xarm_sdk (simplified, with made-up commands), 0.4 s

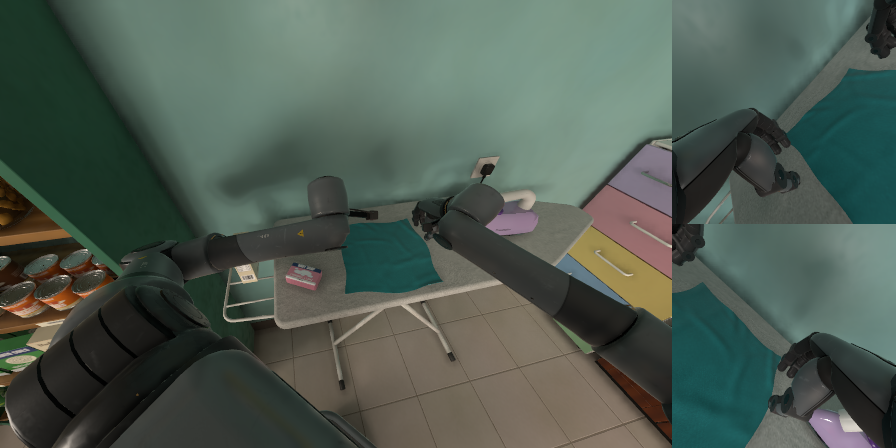R 642 85 953, 15 -1 -99, 72 68 10, 38, tips 17 20 124, 26 74 125, 6 74 124, -15 75 121. L 493 279 960, 0 0 -100, -87 -49 0, 38, tips 17 -19 124, 26 -74 125, 6 -74 125, -15 -75 121. Camera 119 45 1408, 61 40 -69, 55 -84 0
right.set_servo_cartesian([642.3, 84.6, 952.5, 174.0, 6.4, 132.8])
right.set_gripper_position(332)
right.move_thumb(17.0, 20.0, 123.5)
right.move_index(26.0, 73.8, 124.5)
right.move_middle(5.6, 74.2, 124.4)
right.move_ring(-15.0, 74.5, 121.2)
left.set_servo_cartesian([493.0, 278.9, 959.5, 179.9, 0.0, -60.6])
left.set_gripper_position(335)
left.move_thumb(17.0, -19.3, 123.9)
left.move_index(26.0, -73.7, 124.9)
left.move_middle(5.6, -73.6, 124.8)
left.move_ring(-15.1, -74.6, 121.1)

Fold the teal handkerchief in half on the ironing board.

right.set_servo_cartesian([642.9, 85.0, 943.9, 179.8, -0.1, 131.4])
right.move_thumb(17.0, 19.7, 123.5)
right.move_index(26.0, 73.2, 124.7)
right.move_middle(5.6, 74.1, 124.4)
right.move_ring(-15.6, 74.3, 121.2)
left.set_servo_cartesian([502.8, 248.3, 940.6, 179.9, 0.1, -49.5])
left.set_gripper_position(334)
left.move_index(26.0, -73.7, 125.0)
left.move_ring(-15.2, -74.8, 121.0)
